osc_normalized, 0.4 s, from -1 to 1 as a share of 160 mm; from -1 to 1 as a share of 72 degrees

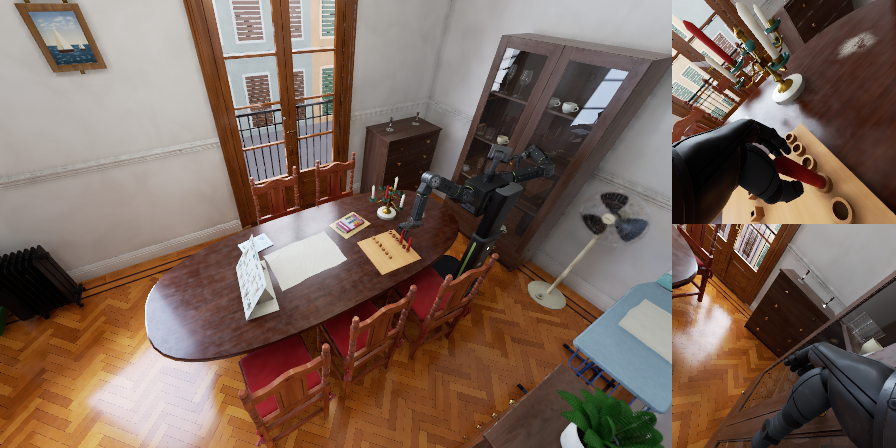R 214 -644 343, 0 0 -100, 100 0 0, 81, tips 13 -10 103, 18 89 104, 3 90 105, -11 90 102, -24 88 86. L 197 552 124, -1 0 -100, -99 16 1, 34, tips 12 -16 105, 20 -62 105, 5 -63 105, -8 -34 55, -18 -32 50. Base. Camera -795 1778 1497, 63 -41 -66, -52 -85 3

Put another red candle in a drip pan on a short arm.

[0.000, 0.000, 0.000, 0.000, 0.000, 0.000, -1.00, 0.000, 0.000, 0.000, 0.000, 0.000, 0.000, 0.000, 0.000, 0.000, 0.000, 0.000, 0.000, 0.000, 0.000, 0.000, 0.000, 0.000, 0.000, 0.000, 0.000, 0.000, 0.38, -0.001, -0.039, 0.000, 0.000, 0.025, 0.000, 0.000, 0.032, 0.000, 0.000, 0.000, 0.000, 0.000, 0.000, 0.000, 0.000, 0.000, 0.000]
